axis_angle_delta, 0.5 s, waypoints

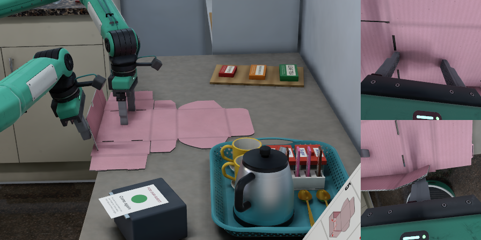R 509 -107 850, 24 22 -95, 5 -98 -21, 0. L 593 99 815, 1 0 -100, -13 -99 0, 88. Base. Camera 772 -1410 1460, -2 91 -41, 100 1 -3

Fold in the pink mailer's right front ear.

right position: 4.5 6.7 -1.8; rotation: -0.06 1.00 0.02 4.6; gripper: 0.0
left position: -0.2 0.2 -1.9; rotation: 0.69 0.64 -0.33 0.6; gripper: 8.8
base: 0.0 0.0 0.0
